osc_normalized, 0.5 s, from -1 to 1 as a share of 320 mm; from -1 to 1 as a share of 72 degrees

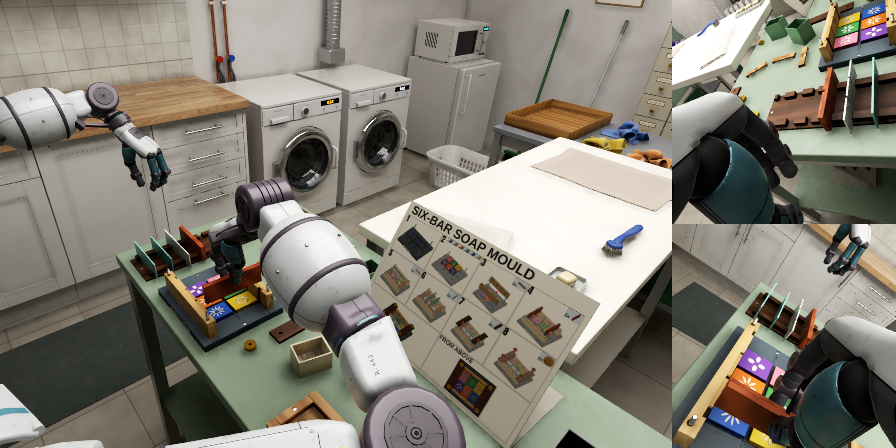R 639 -55 132, 1 1 -100, 29 96 1, 6, tips 21 46 153, 33 72 155, 10 72 154. L 803 455 133, 0 0 -100, -35 94 0, 27, tips 21 -34 153, 34 -82 154, 9 -82 154. Base. Camera 116 -646 728, 72 46 -52, 56 -83 4

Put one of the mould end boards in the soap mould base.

[-0.005, -0.011, -0.028, -0.002, -0.001, 0.015, 1.00, 0.000, 0.000, 0.000, 0.000, 0.000, 0.000, 0.000, 0.000, 0.000, 0.000, 0.000, 0.000, 0.000, 0.000, 0.000, 0.54, 0.000, 0.000, 0.000, 0.000, 0.000, 0.000, 0.000, 0.000, 0.000, 0.000, 0.000, 0.000]
